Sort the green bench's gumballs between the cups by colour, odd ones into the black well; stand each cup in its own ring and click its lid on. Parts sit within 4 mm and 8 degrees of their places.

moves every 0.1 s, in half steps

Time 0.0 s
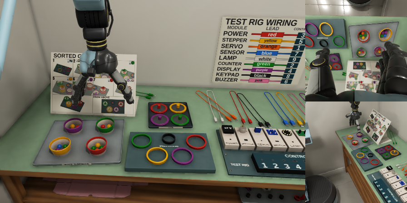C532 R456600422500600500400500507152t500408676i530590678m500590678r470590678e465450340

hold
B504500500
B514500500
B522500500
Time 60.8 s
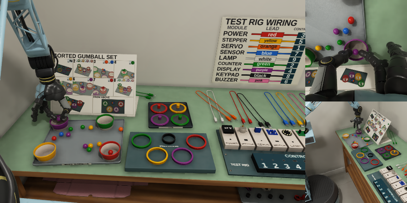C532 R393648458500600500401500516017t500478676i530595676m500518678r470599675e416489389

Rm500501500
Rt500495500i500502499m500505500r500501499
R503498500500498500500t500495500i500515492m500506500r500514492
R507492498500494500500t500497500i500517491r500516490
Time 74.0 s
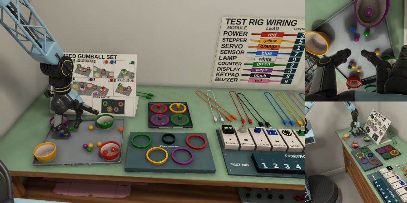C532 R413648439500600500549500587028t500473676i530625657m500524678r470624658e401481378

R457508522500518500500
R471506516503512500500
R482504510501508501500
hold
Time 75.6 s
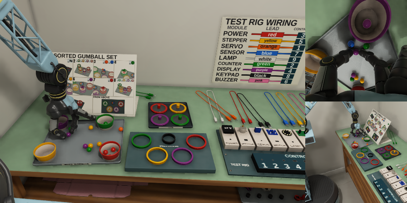C532 R408657443500600500556500583015t500480676i530625657m500518679r470623658e393491381

R500496500t500503498i500498502m500494497r500500499
R500480500t500506497i500493506m500489495r500496503
R497462503t500508497m500487495r500493506
R485442519t500508497i500492506r500493506
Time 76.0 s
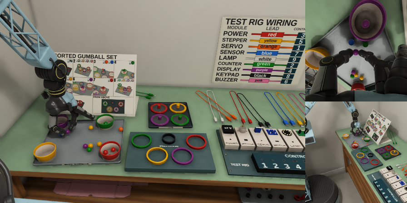C532 R407652443500600500556500583013t500480676i530618662m500516678r470615665e393488379

R467434538t500508497i500492506r500494504
R455456551i500492506r500495504
R451488555i500492505r500495503
R458508551i500492505r500494504
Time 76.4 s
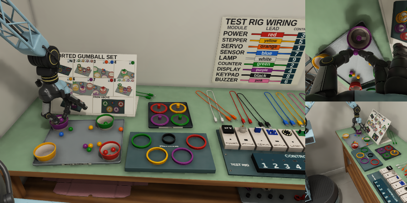C532 R398645453500600500556500583013t500480676i530608669m500516678r470608670e389488377

R467508541i500492505
R477506525i500492505r500496502
R485504516
R493502507
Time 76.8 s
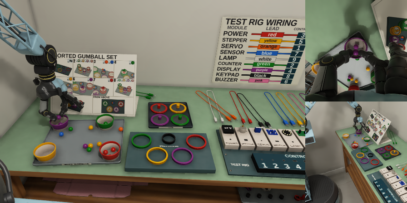C532 R394646459500600500556500583013t500480676i530600674m500516678r470603673e386493379

Ri500499500r500496502
hold
Ri500499500r500495502
R500502500t500506498i500499501m500491497r500498501
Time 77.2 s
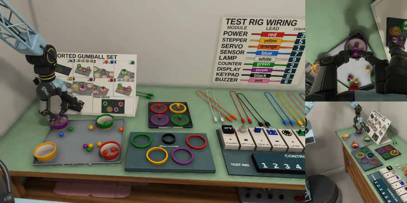C532 R394646459500600500556500583013t500480676i530599675m500516678r470599674e386493379

R500510500499500501500t500502499m500497499r500501499
R500516500t500499500i500501500m500501500r500503499
R500514500
Rt500499500
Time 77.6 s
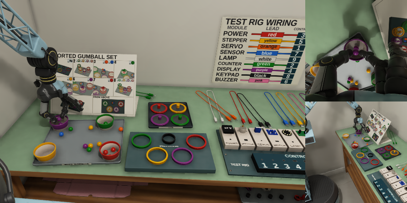C532 R394648458500600500556501583016t500479676i530600675m500518678r470601674e386495380

Rt500499500m500501500
Rt500497500i500499500m500503500
Rt500494500i500508495m500506500r500508495
R501498499t500495500i500516489r500513491
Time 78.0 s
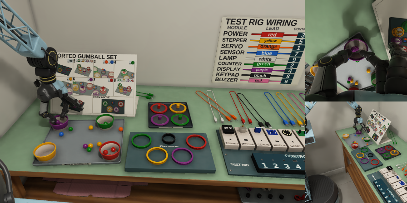C532 R394648458500600500556501583024t500475676i530603673m500522678r470605671e386495380

R510488493t500497500i500520487r500514490
R521478481500504500500i500516489r500515489
R547480456501508499500i500510492r500511492
R570492434503512497500r500507494e519458480
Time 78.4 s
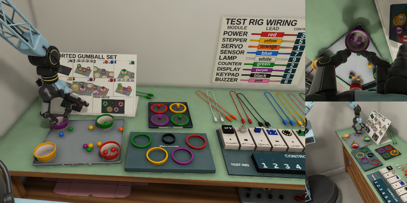C532 R400645452500600501559499581028t500473676i530622659m500524678r470623659e388490378

R584504423503514497500i500503497e528458482
R587508420503516497500r500501498e534462488
R588512418503516497500r500503497e541464492
R587510420503516497500i500501499r500503497
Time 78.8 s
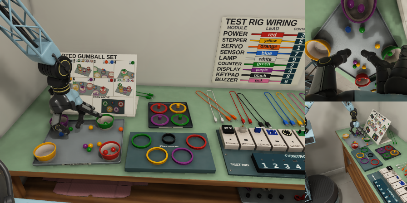C532 R416647438502600503567497575028t500473676i530624657m500524678r470619662e396481375

R583510424501514496500
R574510430500514497500r500503497
R561508442500512497500r500506494
R550506453500508497500r500507494
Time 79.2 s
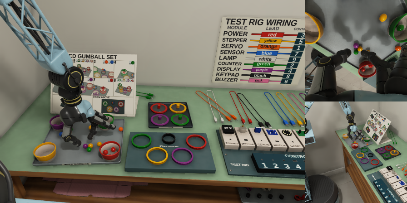C532 R431649424504600504574494567028t500473676i530625657m500524678r470618663e406476375

R533504468501506499500
R521502481r500503497
R511502491r500504497
hold
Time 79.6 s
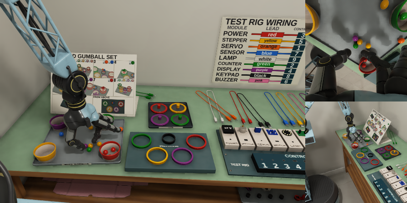C532 R436649419505600505575493565028t500473676i530625657m500524678r470621660e411474375

hold
hold
R499500501499506499500
R496500504499512499500
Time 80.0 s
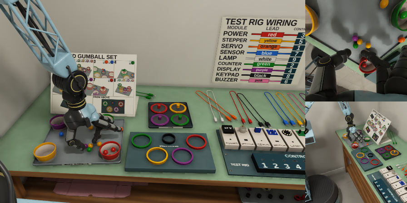C532 R436649419505600504577493563028t500473676i530625657m500524678r470624658e410474375

R493500507500514500500
R496500507500516500500
R497500506500514500500
R496500502500508500500
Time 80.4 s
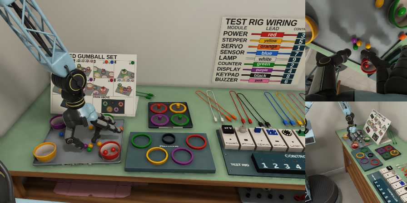C532 R435649420506600503583493555028t500473676i530625657m500524678r470624658e406476375

hold
hold
R501500501
hold
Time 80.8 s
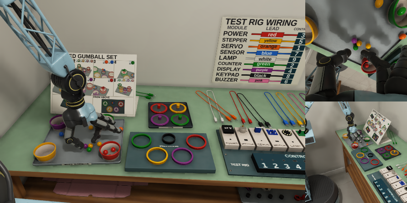C532 R435649420506600503583493555028t500473676i530625657m500524678r470624658e406476375

R500502500
R500514500
R501528499
R503534500
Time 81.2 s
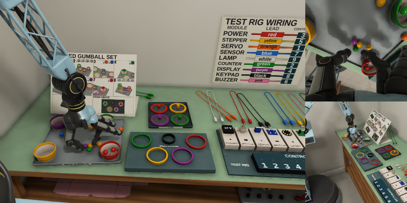C532 R435653420506600503583493555028t500473676i530625657m500524678r470624658e407478377

R500530500t500502500m500498500r500501499
R500518500t500505500m500494500
R500510500
Rt500505500m500494500
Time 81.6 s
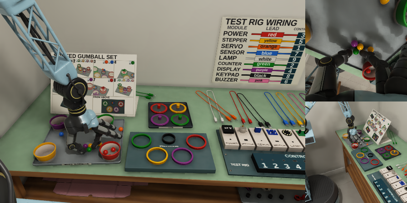C532 R435657420506600503583493555019t500477676i530625657m500519678r470623659e408481380

Rt500505500m500494500
R500500500t500505500m500494500
Rt500501500m500497499
R500500500t500503498i500497503m500492496r500499500
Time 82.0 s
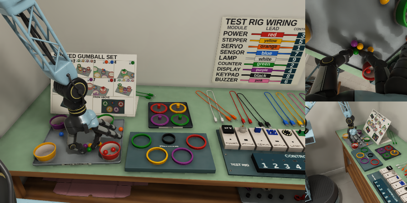C532 R435657420506600503583493555015t500479676i530625657m500517679r470623659e408481380

R500486503t500506497i500493506m500488494r500495504
R503468508t500508497i500493506m500488495r500492506
R510454537t500509497i500492506r500493505
R518452574499500501500i500492506r500496503
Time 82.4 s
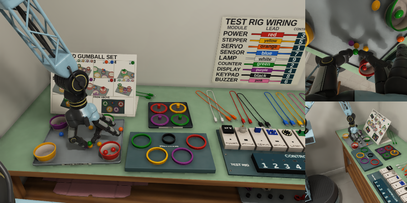C532 R437650425505600504583493555013t500479676i530616664m500515678r470609670e407478377

R524460603496500504500i500492506r500499501e488520513
R527472611497500506500i500492505e498534528
R527482608499500504500i500492505r500501499e508540535
R526486604499500504500i500492505
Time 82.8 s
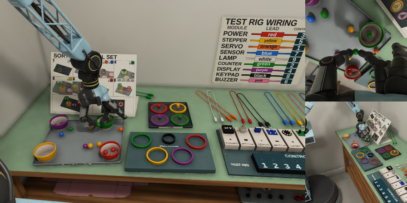C532 R442644448502600501584498555013t500480676i530606671m500516678r470608670e406484382

R522492587i500492505
R519500570500500503500i500493504r500497502
R510508545i500496502r500495503
R506514522
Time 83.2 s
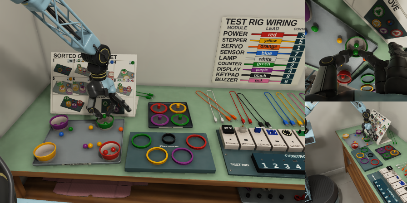C532 R445645460501600500584500555013t500480676i530599675m500516678r470606671e409492388

R500510506i500498500r500498501
R500504500i500498501r500498501
Ri500497501r500498501
hold
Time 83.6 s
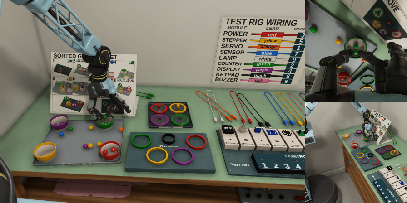C532 R445646461500600501584499555013t500480676i530596676m500516678r470602673e410493389

Rt500507498m500490497r500498501
R499508499499500501500t500503499i500501500m500496499r500499500
R499516499t500499500i500502499m500500499r500501500
R500516500m500500499r500502499
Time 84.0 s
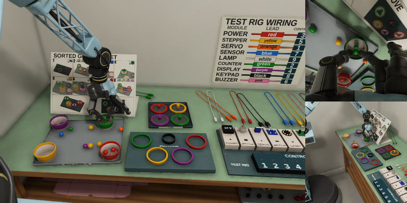C532 R445648461500600500584500555015t500479676i530596676m500517678r470603673e410494390

Rt500499500m500500499
Rt500499500m500501500
Rt500497500m500502500
Rt500494500i500507497m500507500r500505497
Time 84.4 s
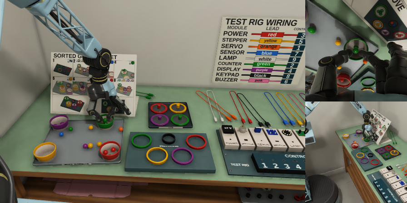C532 R445648461500600500584500555018t500477676i530597675m500518678r470603673e410494390

Rt500495500i500517490r500513491
R493490496t500498500i500519489r500514490
R480478492500502500500i500516489r500513490
R448480479500504500500i500512491r500510492
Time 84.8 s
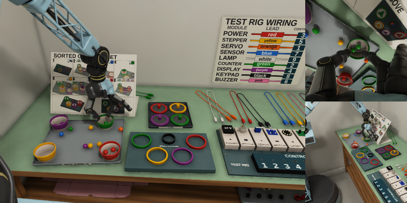C532 R442645460500600500584500554028t500473676i530618663m500524678r470618662e409493389

R414494466500508500500i500505496r500507494
R394508458500508500500i500505496e428490465
R390510456500508500500i500504496r500503498
R393512456497508500500i500503497
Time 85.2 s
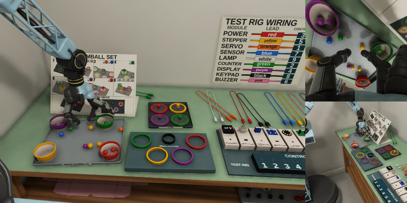C532 R421647451500600500587500549028t500473676i530622660m500525678r470625657e396490382

R396512459499510501500i500503497
R406512463500508500500i500505496
R423510468500506500500
R447506477500504500500i500503497
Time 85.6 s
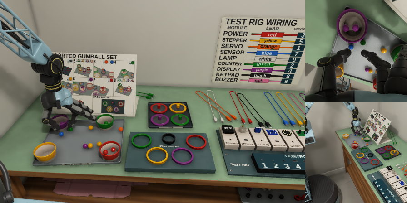C532 R404649445500600500589500545028t500473676i530624658m500525678r470625657e385489375

R468506487
R486502495
hold
hold
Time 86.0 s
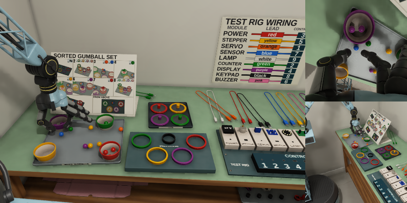C532 R400649443500600500590500544028t500473676i530625657m500525678r470625657e382489374

hold
R500516500499504501500
R500530500499508501500
R500536500500508500500e489528512
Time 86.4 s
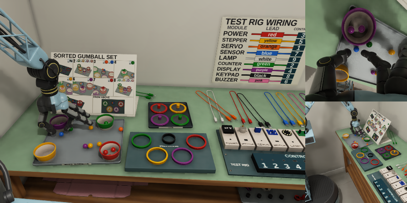C532 R400654443499600499591501541028t500473676i530625657m500525678r470625657e382492376

R500526500t500502500m500499500
R500518497t500505500m500496500
R501510501500500500500t500505500
R501504501t500505500m500496500
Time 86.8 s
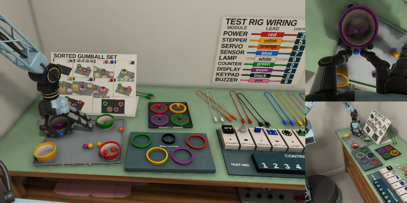C532 R400657443500600500592500540021t500477676i530625657m500521678r470625657e381495377

Rt500505500m500496500
Rt500505500m500496500
Rt500505500m500496500
R500496500t500502499i500499501m500497499
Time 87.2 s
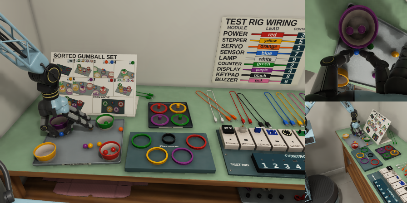C532 R400657443500600500592500540015t500481676i530625657m500519679r470625657e381495377

R503482500t500504498i500495505m500492497r500497503
R510462498t500507497i500493506m500487495r500492507
R537446496500496500500i500493506r500492507
R571446492500490500500t500509497i500492506m500487496r500491507
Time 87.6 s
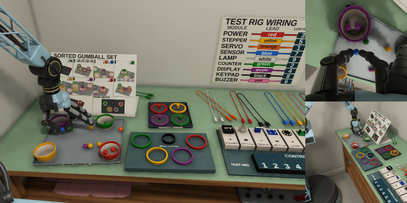C532 R405649442500600500591500541013t500481676i530618663m500518678r470618663e383490375

R602464491500486500500i500492506r500491507
R614486490499484499500i500492506r500493505
R619498488499484499500i500492505r500494504e573486528
R619500488500486500500t500508497i500492505m500487495r500497502e576488528
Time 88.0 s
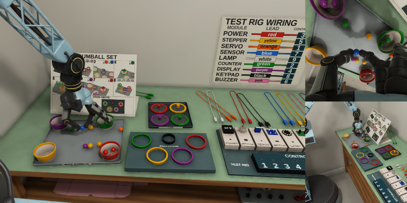C532 R428646440500600500586500552013t500482676i530608670m500518678r470608670e398483378

R621500488500486500500i500494504r500496502
R621502488499486499500i500493504r500496502
R619500488499484499500i500496502r500496502
R617500490500484500500i500498501r500495503
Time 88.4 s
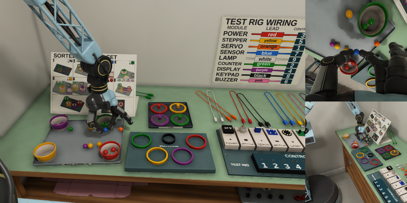C532 R452646438500600500579500561013t500482676i530601674m500518678r470604672e415481383

R620500490500486500500i500498501r500495503
R619500488500486500500
R619500488500484500500e582502512
R619500488501484499500e582504509
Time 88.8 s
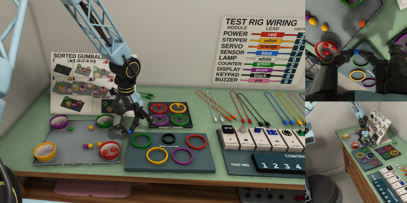C532 R477646436500600500572500569013t500482676i530599675m500518678r470600675e434481386

R619502488501486499500e582508506
R617500487500486500500e582508503
R610500488500486500500
R600500490500488500500
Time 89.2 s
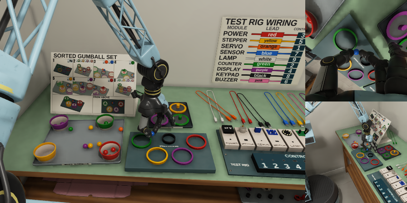C532 R498646434500600500565500576013t500482676i530599675m500518678r470600675e451483387

R585500492501490499500
R566500494501492499500
R542500496
R525500496499496499500
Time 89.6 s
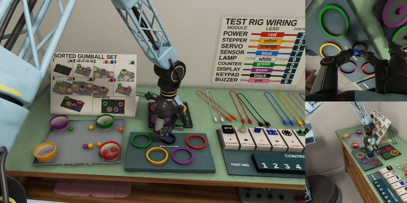C532 R513646432500600500561500579013t500482676i530599675m500518678r470600675e461484386

R511500500
hold
hold
hold
R497510497501500501500t500506498i500499500m500490496
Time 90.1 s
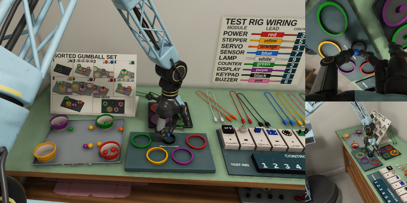C532 R513647432500600500560500580013t500482676i530599675m500518678r470600675e461485387

R494518497t500502499m500497499
R497516497t500499500i500501500m500501500
Ri500501500
Rt500499500
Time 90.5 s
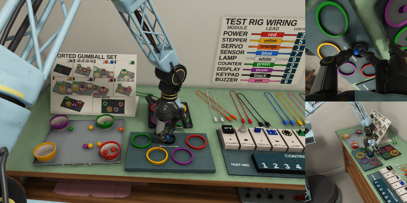C532 R513649432500600500560500580016t500480676i530600675m500520678r470600675e463486387

Rt500499500m500501500
Rt500497500m500503500
R497498500t500493500i500508495m500506500r500508495
R486490500500496500500i500514491m500504500r500514491
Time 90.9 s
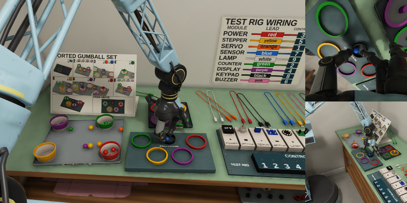C532 R512649432500600500560500580024t500476676i530603673m500524678r470603673e463486387

R469480498500490500500i500515490r500519487
R436480495500476500500i500515489r500515489
R409486491500466500500i500512491r500511491
R392492492500460500500i500509493r500506495e447470486
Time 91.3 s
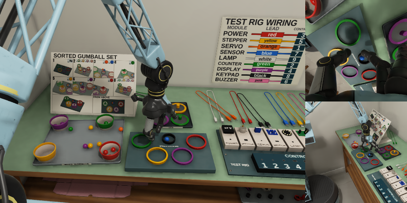C532 R498645431500600501544499590028t500473676i530622660m500525679r470621660e457480384

R389492492500460500500r500504497
R387494492500460500500i500502498r500502498
R389494492500460500500
R391494493500458500500
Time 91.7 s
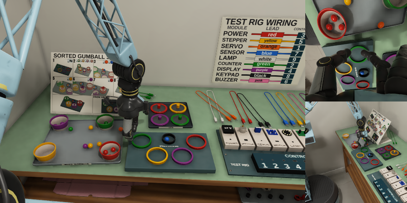C532 R478644429500600501520499598028t500473676i530623659m500525679r470624658e447475381

R389494492497458500500i500503498
R388496490497460500500
R389494492500460500500i500502498
R389494492500460500500
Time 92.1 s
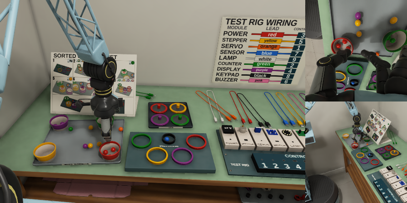C532 R452643427500600501486499599028t500473676i530625656m500525679r470624657e436471378

R392496492500460500500
R402502493499464501500
R416508492499470501500e459504497
R440520496499476501500e469514507
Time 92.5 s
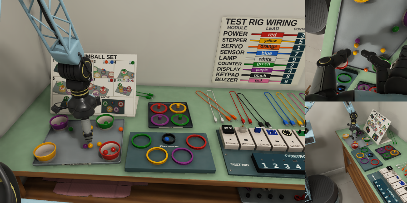C532 R433644426500600500462500593028t500473676i530625657m500525679r470624657e426470376

R460530498500482500500
R482530499501490501500
R496522499501496501500
hold
